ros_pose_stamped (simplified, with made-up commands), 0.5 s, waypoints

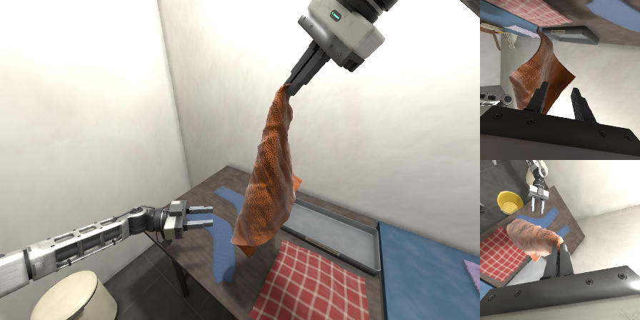R 476 -7 1365, 30 53 -80, 62 52 58, 3. L 466 192 987, 37 -93 -9, 93 37 0, 44. Base. Head 12 28. Camera 129 19 1385, 86 18 -47, 21 -98 0
right_pose: {position: {x: 0.4763, y: -0.0074, z: 1.3646}, orientation: {x: 0.371, y: 0.872, z: 0.317, w: 0.037}}
right_gripper: {position: 0.0027}
left_pose: {position: {x: 0.4655, y: 0.1916, z: 0.9865}, orientation: {x: 0.415, y: 0.610, z: -0.380, w: 0.558}}
left_gripper: {position: 0.0440}
base: {forward: 0.0000, left: 0.0000, turn_left: 0.000}
head: {pan: 0.210, tilt: 0.490}

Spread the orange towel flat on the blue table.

right_pose: {position: {x: 0.4742, y: -0.0073, z: 1.3646}, orientation: {x: 0.296, y: 0.902, z: 0.316, w: 0.013}}
right_gripper: {position: 0.0000}
left_pose: {position: {x: 0.4654, y: 0.1917, z: 0.9865}, orientation: {x: 0.415, y: 0.610, z: -0.380, w: 0.558}}
base: {forward: -0.0003, left: 0.0000, turn_left: 0.000}
